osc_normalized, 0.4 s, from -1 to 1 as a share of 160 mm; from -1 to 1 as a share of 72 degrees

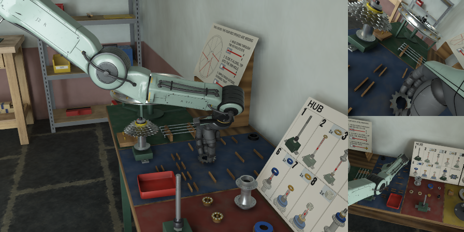R 674 12 29, 0 1 -100, -10 99 1, 39, tips 19 28 149, 31 83 150, 8 88 150, -13 51 68. Base. Camera 402 -979 586, 15 91 -38, 99 -16 -1

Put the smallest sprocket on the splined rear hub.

[-0.007, 0.001, 0.079, 0.000, 0.000, 0.000, 0.59, 0.000, 0.000, 0.000, 0.000, 0.000, 0.000, 0.000, 0.000, 0.000, 0.000, 0.000, 0.000, 0.000, 0.000, 0.000]
